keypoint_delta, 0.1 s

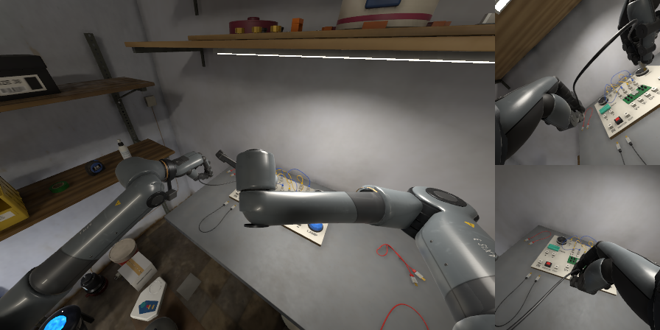R 16 369 372, -28 94 20, 64 3 76, 0, tips 17 39 124, 24 56 125, 6 46 123, -14 43 56. L -141 369 451, 30 86 41, -53 51 -68, 0, tips 15 -40 122, 24 -53 126, 6 -48 122, -14 -42 56. Base. Head 0 36. Camera 1470, 0 59 81, 100 0 0

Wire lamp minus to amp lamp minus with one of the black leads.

R501500501500501500500501500t503510496i499489496m500498499r500500500 L502500502499500499499500499t505476489i498518492m500507496r500501500 B520499441
